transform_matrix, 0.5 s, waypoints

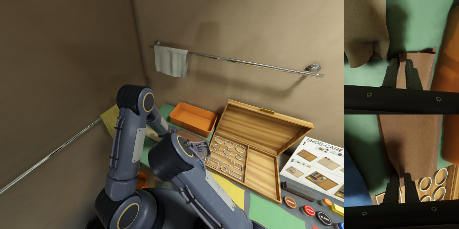R 458 -77 26, 48 -13 -87, 84 -22 50, 9. L 514 129 26, 48 -12 -87, 84 -23 50, 13. Base. Head 15 45. Camera 52 22 735, 68 18 -71, 26 -97 0
right matrix: 0.257 0.836 0.485 0.458 0.967 -0.223 -0.126 -0.077 0.003 0.501 -0.866 0.026; gripper: 0.009
left matrix: 0.259 0.838 0.480 0.514 0.966 -0.227 -0.124 0.129 0.005 0.496 -0.868 0.026; gripper: 0.013
base: 0.000 0.000 0.000
head: 0.260 0.787

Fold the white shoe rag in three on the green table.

right matrix: 0.257 0.865 0.431 0.449 0.966 -0.234 -0.106 -0.074 0.009 0.444 -0.896 0.029; gripper: 0.013
left matrix: 0.259 0.865 0.429 0.503 0.966 -0.232 -0.114 0.131 0.001 0.444 -0.896 0.030
head: 0.263 0.786
